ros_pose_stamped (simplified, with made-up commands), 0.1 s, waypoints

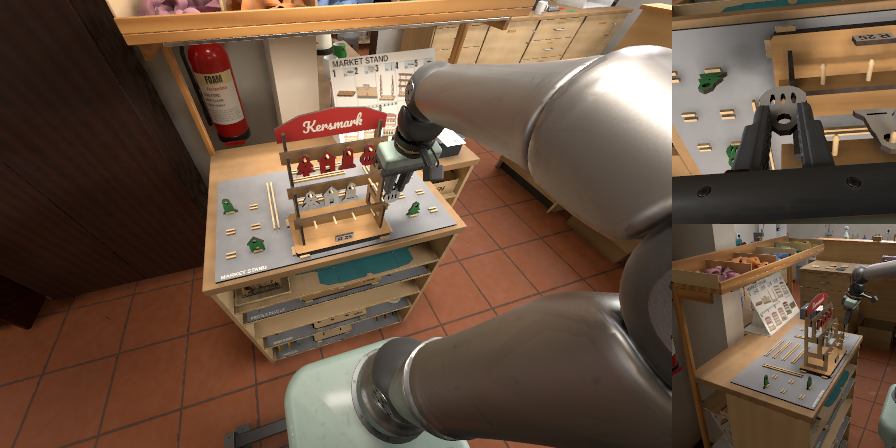R 377 -114 179, 20 -1 -98, 0 100 -1, 20. Base. Camera 7 129 550, 62 -18 -76, -28 -96 0
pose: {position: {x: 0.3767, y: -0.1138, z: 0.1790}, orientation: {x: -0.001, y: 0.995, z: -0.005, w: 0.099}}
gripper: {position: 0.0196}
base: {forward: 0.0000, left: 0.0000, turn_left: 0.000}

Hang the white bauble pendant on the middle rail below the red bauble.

pose: {position: {x: 0.3777, y: -0.0908, z: 0.1791}, orientation: {x: -0.002, y: 0.991, z: 0.002, w: 0.137}}
gripper: {position: 0.0000}
base: {forward: 0.0000, left: 0.0001, turn_left: 0.000}
